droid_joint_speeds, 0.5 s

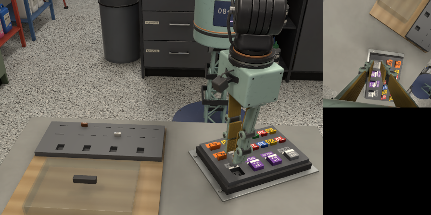R joints 3 69 55 -1 56 -117, 1062 -62 108, -1 -1 -100, -91 -41 2, 27. Torso joints 285. Base. Camera 1729 -199 659, -84 -5 -55, -6 100 0

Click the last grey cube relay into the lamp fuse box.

[-0.02, 0.03, -0.02, 0.00, -0.01, 0.02, 1.00, 0.000, 0.000, 0.000, 0.000]
